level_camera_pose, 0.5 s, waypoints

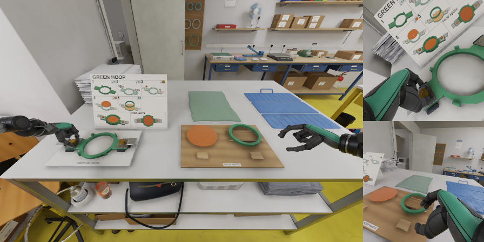R 412 376 345, -58 79 21, 0 -26 97, 44, tips 15 17 124, 24 76 125, 6 76 125, -10 41 66, -21 39 60. L -515 453 418, 0 100 1, -9 1 -100, 8, tips 15 -32 124, 17 -66 125, 6 -45 69, -10 -42 61, -22 -41 56. Base. Head 0 38. Camera 497, 0 62 79, 100 0 0
R603594336442579521500474597044t500500500i500500500m500500500r500500500l500500500 L371613355500600501491501400008t500500500i500500500m500500500r500500500l500500500 B500500500 E500500

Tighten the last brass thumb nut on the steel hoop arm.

Rt499500500i500501500r500500499l500500499 L371613355500600501490500400000t496476495i506521493r500500499
